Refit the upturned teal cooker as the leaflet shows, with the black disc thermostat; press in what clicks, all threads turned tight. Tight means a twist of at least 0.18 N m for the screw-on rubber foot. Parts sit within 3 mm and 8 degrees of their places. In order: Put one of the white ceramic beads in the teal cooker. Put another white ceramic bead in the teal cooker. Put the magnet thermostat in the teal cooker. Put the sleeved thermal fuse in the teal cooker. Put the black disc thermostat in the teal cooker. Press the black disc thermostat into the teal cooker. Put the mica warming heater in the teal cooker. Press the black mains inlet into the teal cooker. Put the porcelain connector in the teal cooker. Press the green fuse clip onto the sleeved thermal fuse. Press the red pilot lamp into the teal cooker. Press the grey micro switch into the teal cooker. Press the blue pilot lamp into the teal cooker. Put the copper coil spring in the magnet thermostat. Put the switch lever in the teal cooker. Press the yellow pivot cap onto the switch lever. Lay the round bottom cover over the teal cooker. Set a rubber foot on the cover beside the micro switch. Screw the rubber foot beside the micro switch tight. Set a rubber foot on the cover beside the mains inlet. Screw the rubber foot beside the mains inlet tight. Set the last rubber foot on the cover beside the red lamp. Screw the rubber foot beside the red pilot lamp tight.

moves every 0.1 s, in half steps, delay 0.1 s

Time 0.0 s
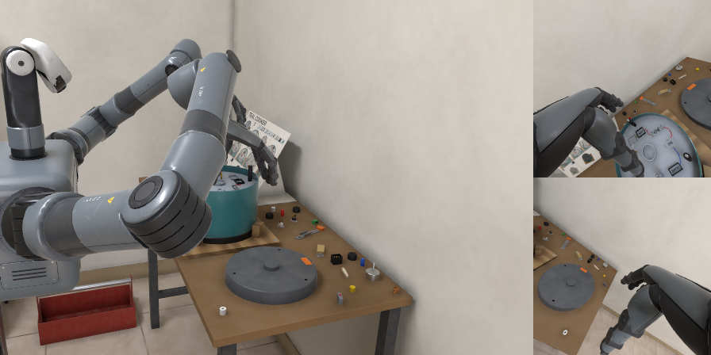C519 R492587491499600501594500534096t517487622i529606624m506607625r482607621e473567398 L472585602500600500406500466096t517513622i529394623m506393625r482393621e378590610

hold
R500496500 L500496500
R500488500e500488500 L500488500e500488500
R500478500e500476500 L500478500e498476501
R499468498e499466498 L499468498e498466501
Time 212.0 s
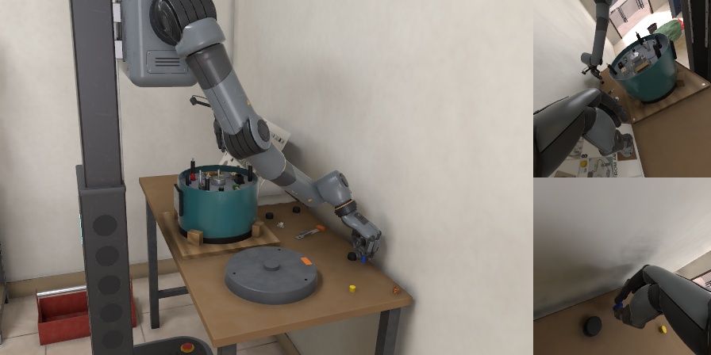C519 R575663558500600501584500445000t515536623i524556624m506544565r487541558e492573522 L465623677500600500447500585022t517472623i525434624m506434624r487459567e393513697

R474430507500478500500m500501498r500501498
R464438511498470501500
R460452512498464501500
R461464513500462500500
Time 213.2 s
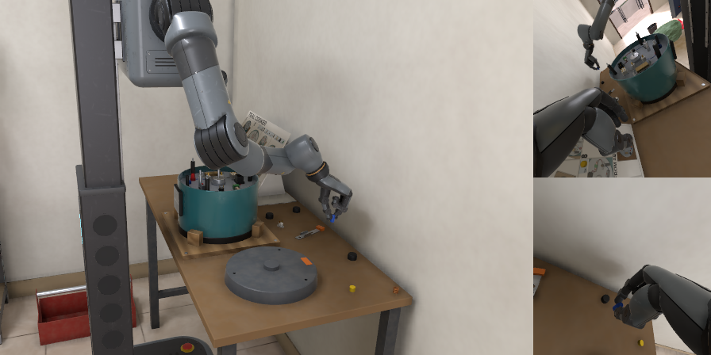C519 R552638567500600501599500517000t515536623i524556624m506545564r487542556e482568490 L465623677500600500447500585022t517472623i525434624m506434624r487459567e393513697

R462480511501464502500e512470464
R462480511500464500500e516466466
R463480512500464500500e515468471
R461480513501462502500t505512497i499489496
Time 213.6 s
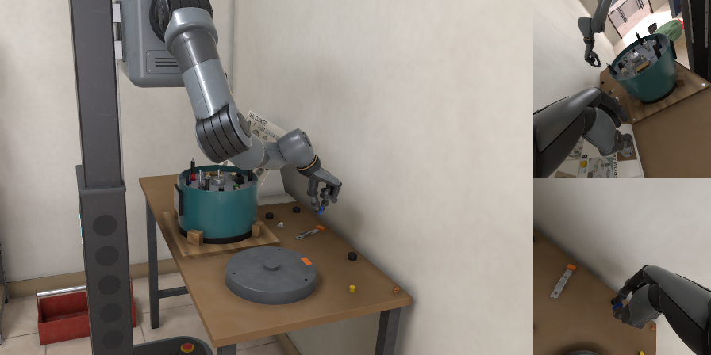C519 R543632570500600501588500547000t516536623i524556624m506545564r486543556e484560480 L465623677500600500447500585022t517472623i525434624m506434624r487459567e393513697

R461482513501464502500t504508498i499493498
R463482512500464500500t504509498i499491497
R463482512500464500500t503508498i499491497
R463482512501464502500t503509497
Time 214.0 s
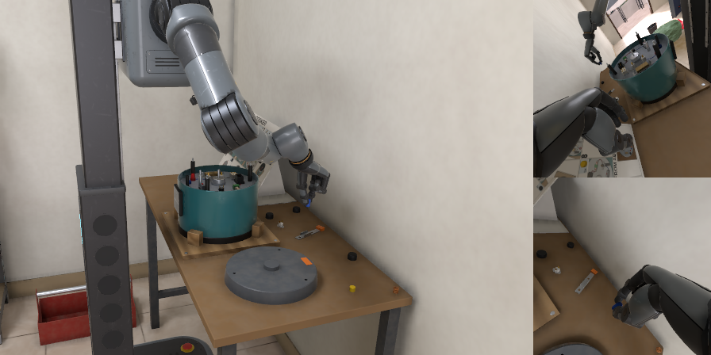C519 R534628573500600501572499570000t518535624i524557625m506545564r486543556e488553476 L465623677500600500447500585022t517472623i525434624m506434624r487459567e393513697

R463484512501464502500
R463484512500464500500t503510497i499490496
R461484513500464500500t502508498i499491497
R461484513500462500500t502509497
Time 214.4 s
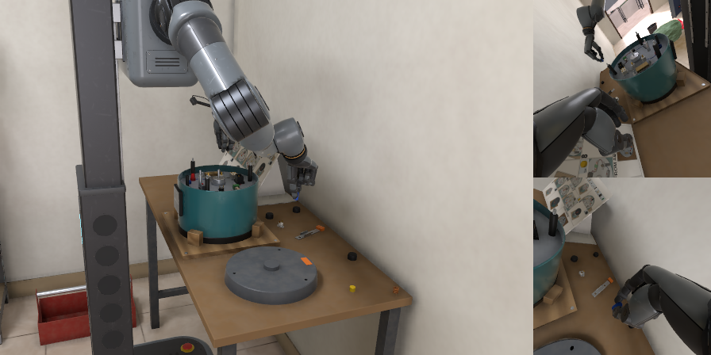C519 R526624576500600501549499587000t518535624i524557625m506545564r486543556e493546474 L465623677500600500447500585022t517472623i525434624m506434624r487459567e393513697

R463486512499462503500
R463486512499464503500
R461484513500464500500t503511497i499489496
R461486513500464500500t502509497i499490496
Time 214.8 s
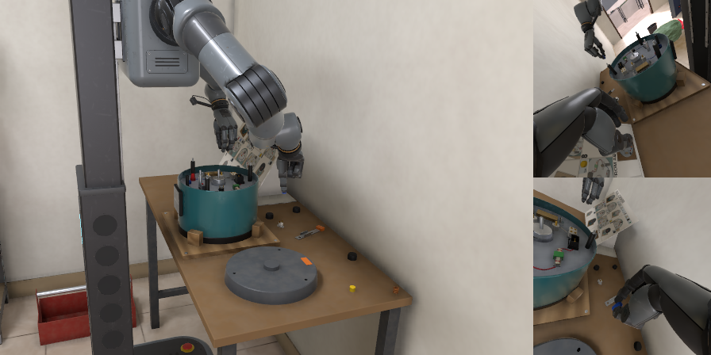C519 R517621580499600501523499597000t518535623i524557625m506545564r486543556e500539474 L465623677500600500447500585022t517472623i525434624m506434624r487459567e393513697

R463486512501464502500t502508498i499491497
R463486512501464502500t502510497i499490496
R464486514500462500500i499491497
R462486515498462501500t502509498i499492497
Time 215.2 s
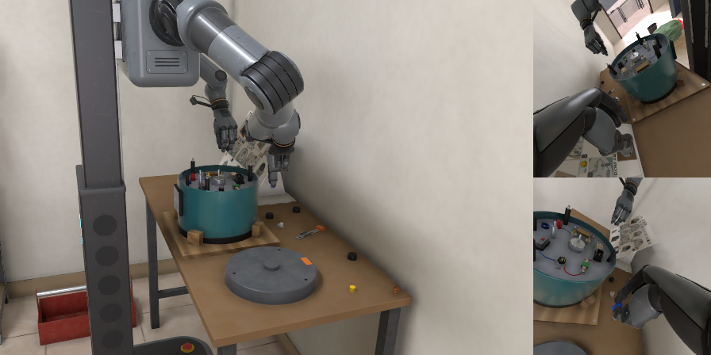C519 R509618582499600501498499600000t517535623i524556625m506545564r486543556e506535476 L465623677500600500447500585022t517472623i525434624m506434624r487459567e393513697

R461488513498464501500t503510497i499490496
R461488513500464500500i499491496
R463488512500464500500t503509498i499492497e538474533
R463488512501464502500e538476540
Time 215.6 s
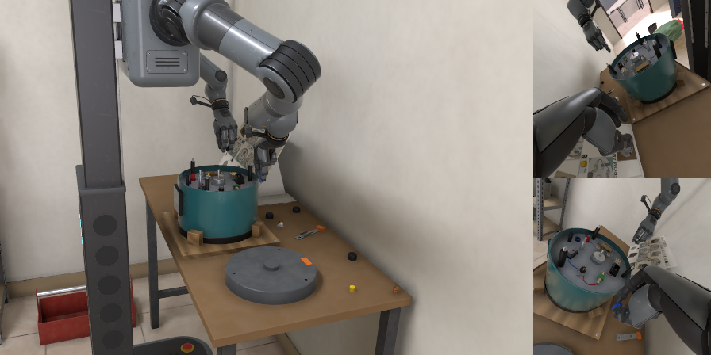C519 R501616586499600501470499595000t517535623i524557625m506545564r486543556e513530482 L465623677500600500447500585022t517472623i525434624m506434624r487459567e393513697

R462488515499464503500i499491497
R462490515498462501500i499491497
R462490515500462500500t502510497i499489496
R461490513500464500500t502508498i499491497
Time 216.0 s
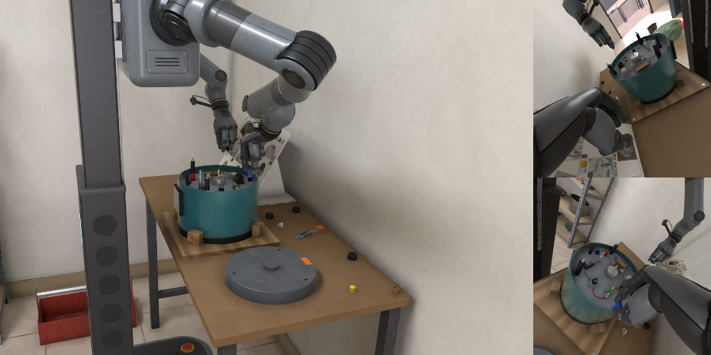C519 R492613589498600501444499583000t518535624i524557625m506545564r486543556e521526490 L465623677500600500447500585022t517472623i525434624m506434624r487459567e393513697

R461490513500464500500
R461490513500464500500
R462490515498462501500
R462492515498462501500t502509497i499492497
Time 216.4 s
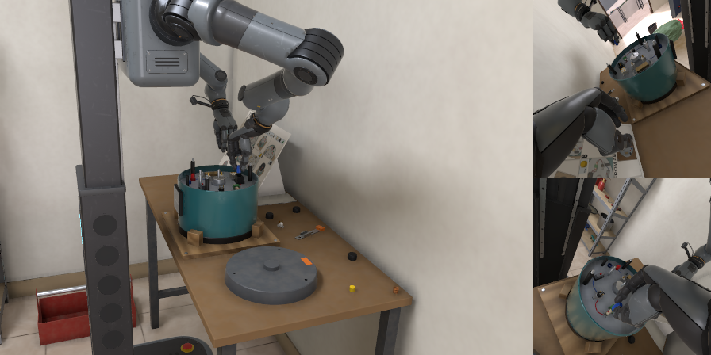C519 R483611592498600500421498561000t517535624i524557625m506545564r486543556e528525503 L465623677500600500447500585022t517472623i525434624m506434624r487459567e393513697

R462492515500464500500
R461492513500464500500
R461492513500464500500
R464494514500464500500
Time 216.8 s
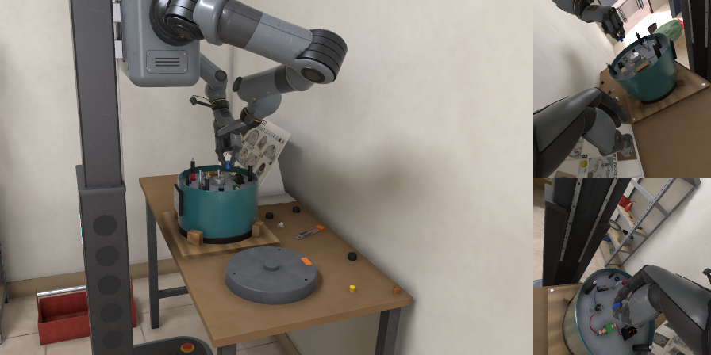C519 R474609596498600500407498537000t517535624i524557625m506545564r486543556e531526515 L465623677500600500447500585022t517472623i525434624m506434624r487459567e393513697

R461494513500462500500
R462494515500464500500
R462494515500464500500
R461494513500464500500e497504566
